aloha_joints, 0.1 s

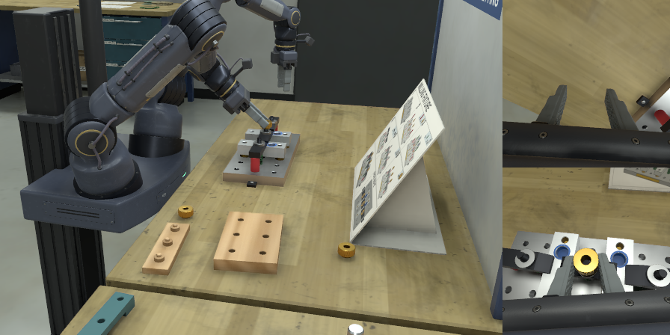R joints -30 55 48 110 -101 74 112, 374 169 114, 70 19 -69, 26 -97 0, 30. L joints -15 29 -77 88 18 68 -31, 361 518 132, 0 0 -100, 50 -87 0, 49. Torso joints 449. Base. Camera 695 -1231 559, -23 90 -38, 97 25 1
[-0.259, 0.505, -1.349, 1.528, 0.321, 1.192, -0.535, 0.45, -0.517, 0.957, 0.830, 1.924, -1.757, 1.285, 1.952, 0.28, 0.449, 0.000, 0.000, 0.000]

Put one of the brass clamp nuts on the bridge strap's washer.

[-0.259, 0.505, -1.349, 1.527, 0.321, 1.192, -0.534, 0.45, -0.501, 0.953, 0.845, 1.907, -1.716, 1.273, 1.912, 0.41, 0.448, 0.000, 0.000, 0.000]
